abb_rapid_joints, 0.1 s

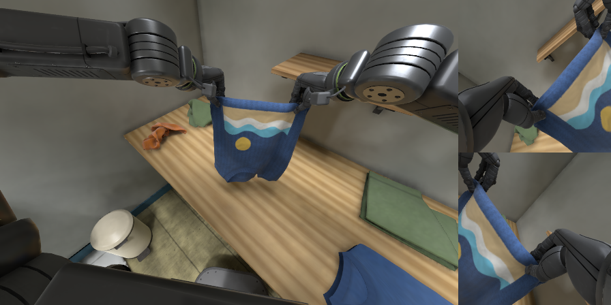R joints 102 53 -75 125 66 -72 56, 500 -108 421, 29 11 -95, 89 35 31, 3, tips 12 28 105, 18 43 106, 2 42 105, -11 40 103, -23 40 92. L joints 137 47 -116 125 70 -52 70, 502 91 421, 29 -11 -95, -89 33 -31, 2, tips 16 -29 104, 19 -46 107, 2 -43 106, -11 -40 103, -23 -40 92. Torso joints 766. Base. Head 8 48. Camera 133 11 634, 66 9 -75, 14 -99 0
T_ROB_R: MoveAbsJ [101.7,52.6,-75.0,125.4,65.6,-72.4,55.8], vmax, fine, tool0;
T_ROB_R: g_MoveTo 2.6;
T_ROB_R: Set_thumb [11.5,27.7,104.6];
T_ROB_R: Set_index [18.2,43.4,105.9];
T_ROB_R: Set_middle [1.9,42.4,105.5];
T_ROB_R: Set_ring [-10.6,39.8,103.1];
T_ROB_R: Set_little [-23.3,39.6,91.8];
T_ROB_L: MoveAbsJ [137.3,46.5,-116.1,124.7,70.5,-51.6,70.5], vmax, fine, tool0;
T_ROB_L: g_MoveTo 2.3;
T_ROB_L: Set_thumb [15.6,-29.4,104.2];
T_ROB_L: Set_index [19.1,-45.9,106.6];
T_ROB_L: Set_middle [1.5,-42.9,105.6];
T_ROB_L: Set_ring [-11.0,-40.1,102.6];
T_ROB_L: Set_little [-23.1,-39.6,92.0];
Set_torso [765.6];
Set_base [0.0,0.0,0.0];
Set_head [7.9,48.1];

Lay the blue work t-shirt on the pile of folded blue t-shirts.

T_ROB_R: MoveAbsJ [101.7,52.6,-75.0,125.4,65.7,-72.5,55.8], vmax, fine, tool0;
T_ROB_R: g_MoveTo 0.0;
T_ROB_R: Set_thumb [15.6,56.5,91.9];
T_ROB_R: Set_index [15.4,25.3,97.2];
T_ROB_R: Set_middle [3.8,34.3,101.1];
T_ROB_R: Set_ring [-10.1,37.8,102.2];
T_ROB_R: Set_little [-23.2,39.6,91.8];
T_ROB_L: MoveAbsJ [137.4,46.6,-116.0,124.7,70.5,-51.6,70.4], vmax, fine, tool0;
T_ROB_L: g_MoveTo 0.0;
T_ROB_L: Set_thumb [15.5,-55.6,91.8];
T_ROB_L: Set_index [16.1,-24.8,97.5];
T_ROB_L: Set_middle [3.7,-34.6,100.5];
T_ROB_L: Set_ring [-10.6,-38.5,101.9];
T_ROB_L: Set_little [-22.6,-40.0,91.9];
Set_base [-4.4,7.7,-5.5];
